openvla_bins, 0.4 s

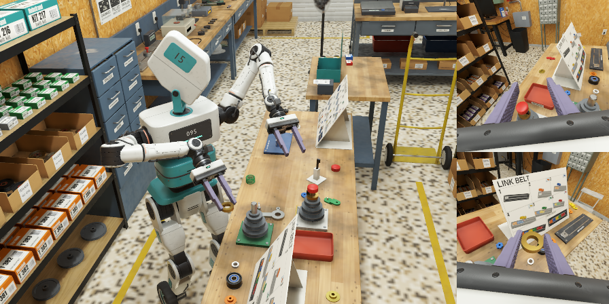R -6 188 1541, 49 79 -36, -84 32 -43, 46. L 262 -5 1689, 29 79 -54, -96 20 -21, 60. Base. Camera 1203, -7 -86 -51

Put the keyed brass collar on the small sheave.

186 111 192 128 128 128 75 128 128 128 128 128 128 120 128 128 128
